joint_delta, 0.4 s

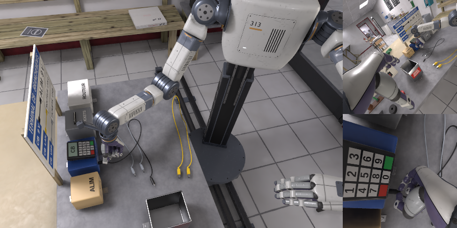R joints 20 19 26 75 10 -98 150, 523 -510 852, 66 3 -75, -75 -1 -66, 0, tips 17 35 106, 19 54 106, 7 43 68, -10 41 61, -21 39 55. L joints 74 20 -46 49 107 -90 -62, 652 92 1179, -12 -33 -94, -2 94 -33, 96, tips 15 12 123, 21 -106 124, 4 -106 125, -13 -107 122, -28 -104 102. Torso joints 818. Base. Camera 956 -214 1774, -63 -7 -77, -18 98 6

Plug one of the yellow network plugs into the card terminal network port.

R482508486552513459501511t501493500i498512501m500500506r500499504l500500502 L499501500501500500500500 B500500500
